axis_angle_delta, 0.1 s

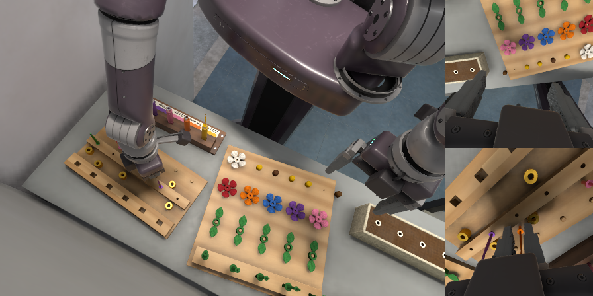R 428 -33 52, -1 0 -100, -29 -96 1, 18. L 208 313 246, 0 1 -100, 0 -100 -1, 94. Base. Camera 499 199 663, -36 -23 -91, -70 71 10

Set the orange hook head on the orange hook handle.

right position: 0.0 -0.1 0.1; gripper: 0.0
left position: 0.0 0.0 0.0; rotation: 0.60 -0.76 -0.24 0.1
base: 0.0 0.0 0.0
